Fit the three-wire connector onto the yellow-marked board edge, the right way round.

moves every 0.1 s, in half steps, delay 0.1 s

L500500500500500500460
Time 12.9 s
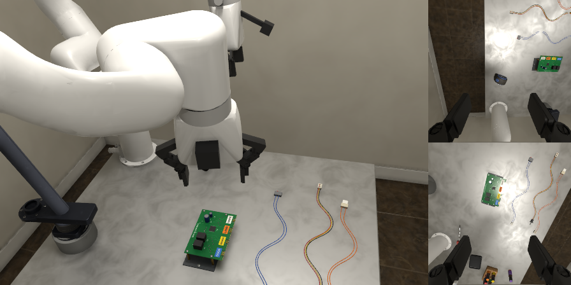C538 R489611364499599516600501499089e393543309 L502608460507599489476491403089e396552497

R495496487 L516512494500512496460
R488492467 L538530482498530490460
R482484440 L566554467496550485460
R476480424 L586568456493566480460
R478480425 L597582452490576478460
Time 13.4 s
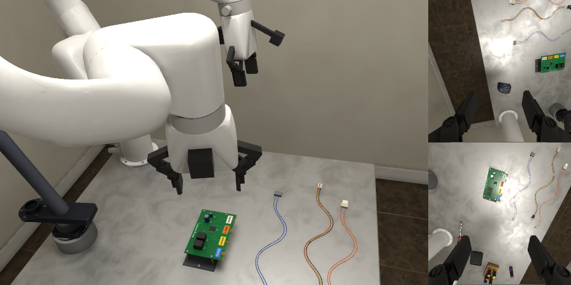C538 R486608354499599516600501499089e386544306 L514617454512598483447492416064e405548496

R479484441 L598588448483580478461
R487492464 L592584452483574480500
L576576459484564482500e597488435
L567568465485556485500
L563564470483554488500
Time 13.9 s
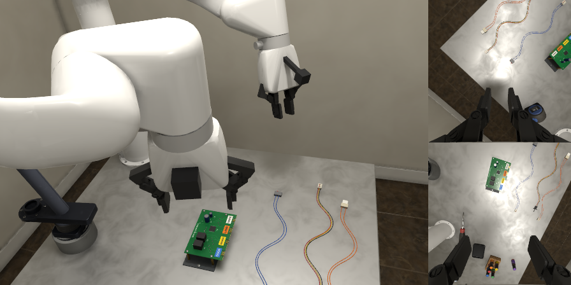C538 R483606345499599516600501499089e382545304 L535637444509593465408494462025e431544481

R500500500 L563562464481554488500e592528341
L563564464481554490500e602548374
L561578463479558493500
L557586459477562497500
L547580466478554500500
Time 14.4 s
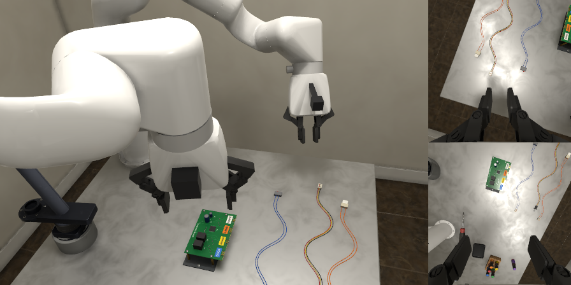C538 R483606345499599516600501499089e382545304 L550655435493586450401498511025e458557452

L536564472483544499500
L522538485489526500500
L510516491494512499500
L503502499
hold
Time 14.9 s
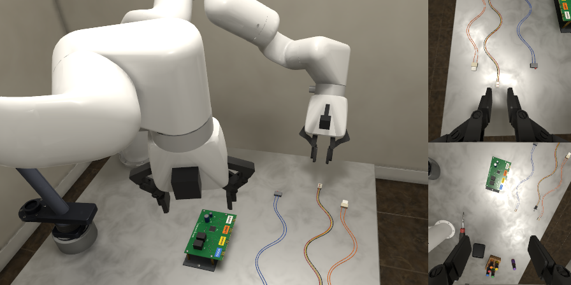C538 R483606345499599516600501499089e382545304 L555664431482582446405500532025e471567450

hold
hold
hold
L502498501
hold
hold
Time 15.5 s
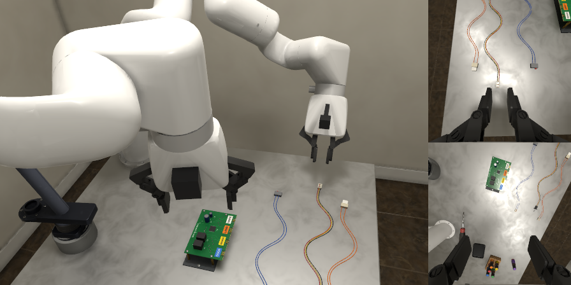C538 R483606345499599516600501499089e382545304 L555663431482582446405500532025e471567451

hold
L496526483500502500500
L494552469500506500500
L488572458501508503500
L493562465500506500500e515532476
L496540479
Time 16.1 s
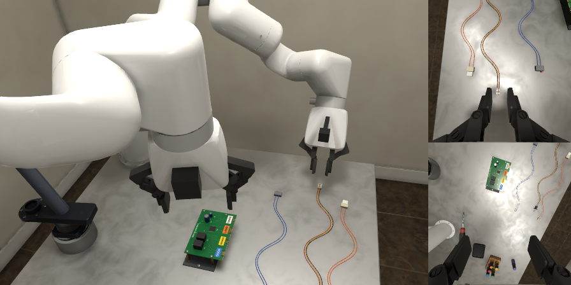C538 R483606345499599516600501499089e382545304 L554674425479582447407500536025e474572447

L494520489500502500500
L502500501
hold
hold
hold
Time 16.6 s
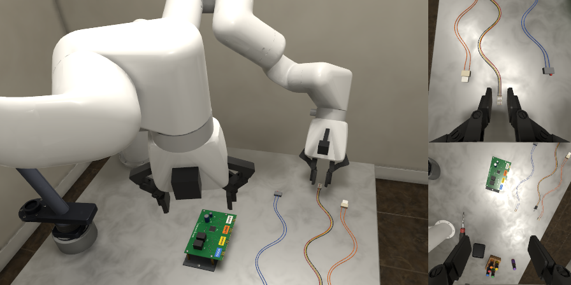C538 R483606345499599516600501499089e382545304 L553677424479582447407500537025e474573446

L499508497
L498516495
L496518494
L499510497
L502504501
L499504502
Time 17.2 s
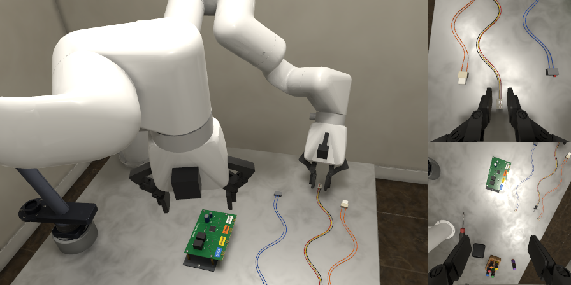C538 R483606345499599516600501499089e382545304 L553680423479582447407500537025e475574445

hold
L500500500500500500474
L500500500
hold
hold
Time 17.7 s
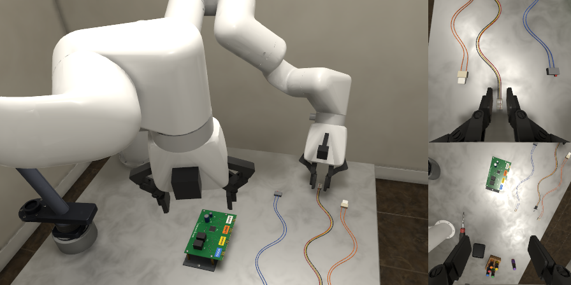C538 R483606345499599516600501499089e382545304 L553680423479582447407500537016e475574445

hold
hold
hold
hold
hold
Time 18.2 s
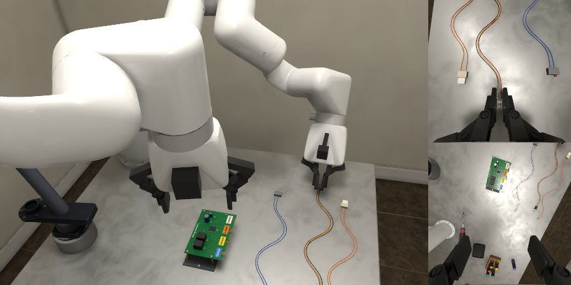C538 R483606345499599516600501499089e382545304 L553680423479582447407500537009e475574445

hold
L492484492500488500500
L481466483500474500500
L465450465501458498500
L447452451501448498500
L432460441500440500500
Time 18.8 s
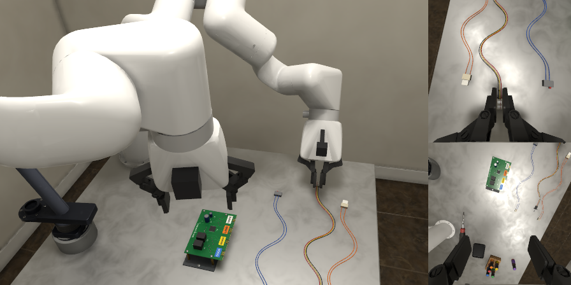C538 R483606345499599516600501499089e382545304 L549673418490582444401500517009e463563445

L427468441500438500500
L426478440502438501500
L423482437502440501500
L420488433500440500500
L423492437501438498500
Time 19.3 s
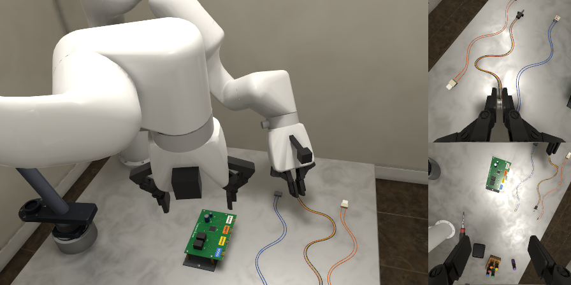C538 R483606345499599516600501499089e382545304 L529666401522582447408499461009e441550451

L420498438503438499500
L420498438502438501500e457504464
L419502440502438501500
L420504442502440501500
L420508444502442501500
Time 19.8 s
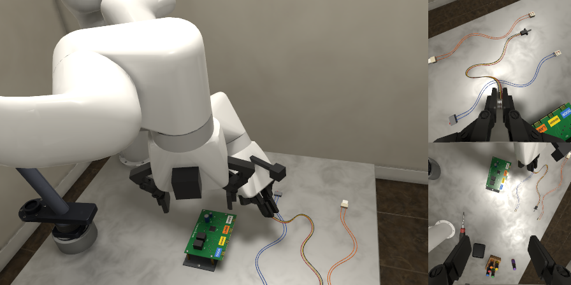C538 R483606345499599516600501499089e382545304 L512665388544582463436499423009e430551442

L426506449503446499500
L439504459503458499500
L454504470502470501500
L476504481500482500500
L491502490
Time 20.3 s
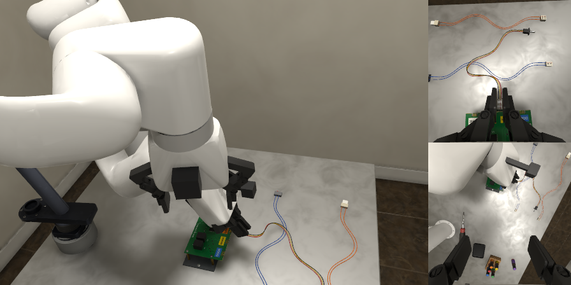C538 R483606345499599516600501499089e382545304 L497666378554582482469500405009e420559430

hold
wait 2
L500500500
hold
L500502500
hold
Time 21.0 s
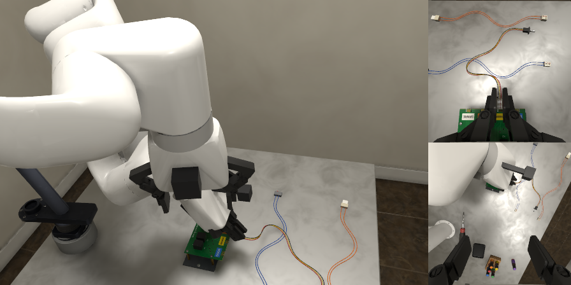C538 R483606345499599516600501499089e382545304 L497666378554582483470500405009e419559429

hold
hold
L498512499
L498526499
L493534501
L493528501
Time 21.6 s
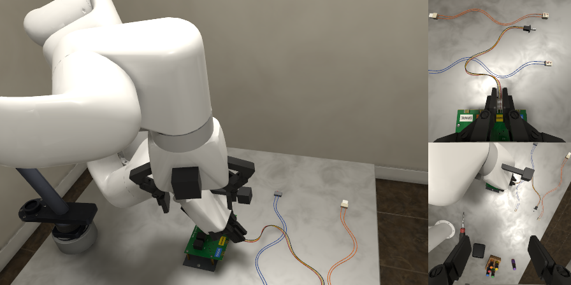C538 R483606345499599516600501499089e382545304 L496670377554582483470500405009e418561427

L493516501
hold
L500502500
hold
hold
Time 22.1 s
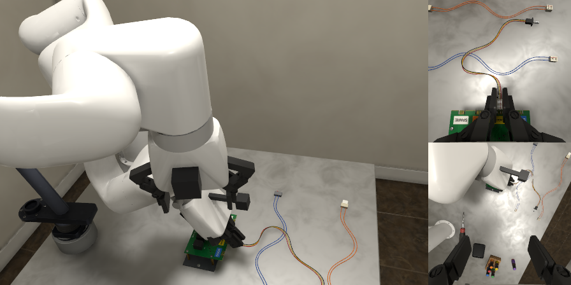C538 R483606345499599516600501499089e382545304 L495673378554582483470500405009e417562425

hold
L497498501
L493498501
L490500502
L488504503
L486504503
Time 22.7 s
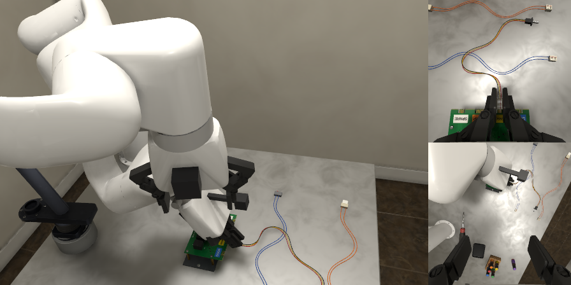C538 R483606345499599516600501499089e382545304 L495673378555582483470500404009e415562426

L483506504
L483506504
L481506503
L479508504
L479508504
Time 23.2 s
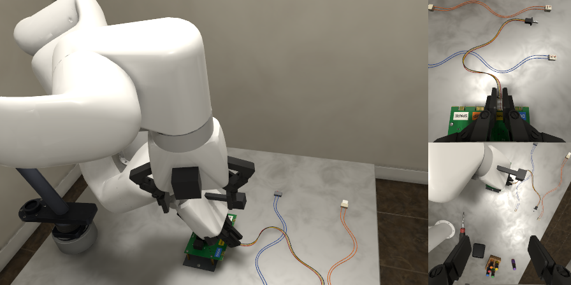C538 R483606345499599516600501499089e382545304 L493673378555581483471500404009e413562426

L481508503
hold
hold
L488504502
L496502500
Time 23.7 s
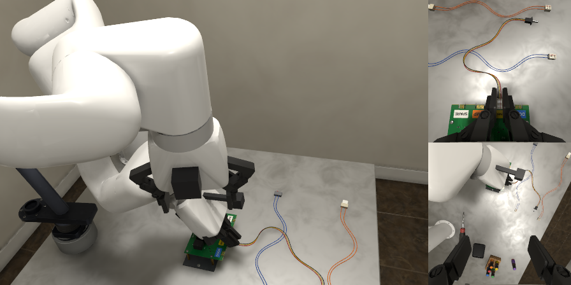C538 R483606345499599516600501499089e382545304 L493673378556581482471499404009e413563426

L500500500
L504500500
hold
hold
L503500499500500500523
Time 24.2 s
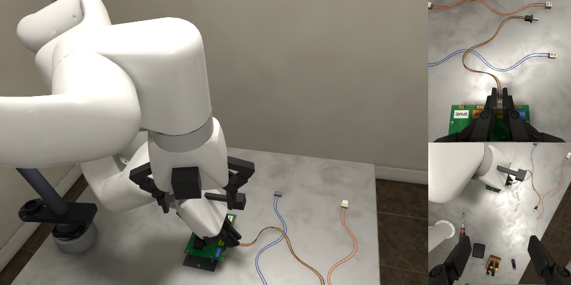C538 R483606345499599516600501499089e382545304 L493673378554582483470500405009e415562426

L502500501
L500500500
L498498499
L500486500
L497470501
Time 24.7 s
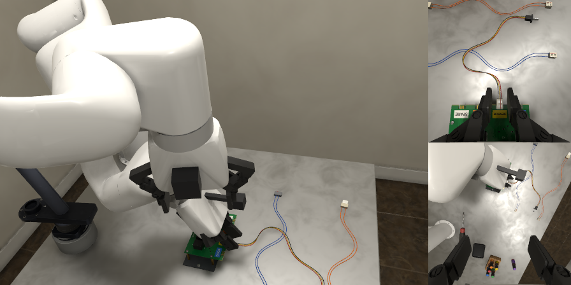C538 R483606345499599516600501499089e382545304 L493672378554582483470500405032e416561427

L485444504e498472536
L469426511e493462551
L460422511e496460561
L461436516e501466555
L475462509e499482532
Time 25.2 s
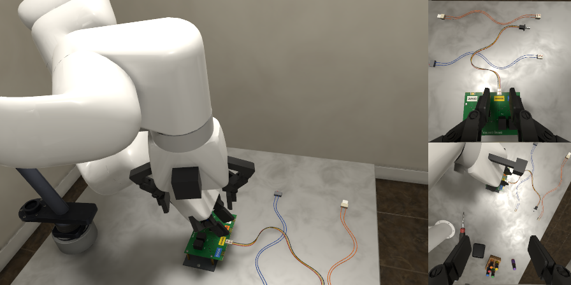C538 R483606345499599516600501499089e382545304 L487657380554582482470499405032e415553439

L488484503e499494513
L499498502e498500499
Le501500498
hold
hold
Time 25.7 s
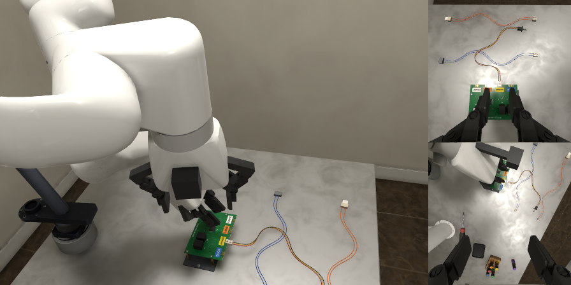C538 R483606345499599516600501499089e382545304 L485654381554582483470500405032e415552441

hold
hold
hold
hold
hold
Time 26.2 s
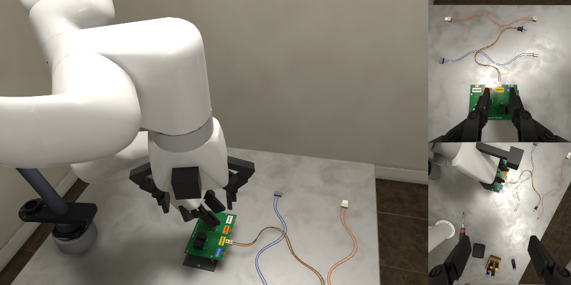C538 R483606345499599516600501499089e382545304 L485654381554582483470500405032e415552441

hold
hold
hold
hold
hold
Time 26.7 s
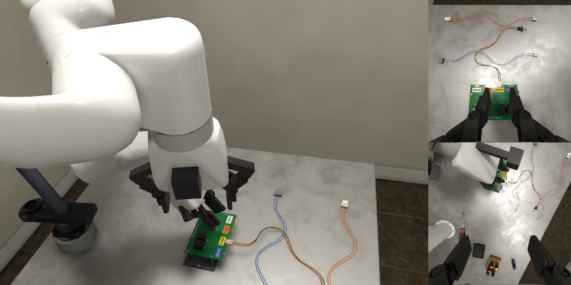C538 R483606345499599516600501499089e382545304 L485654381554582483470500405032e415552441

done
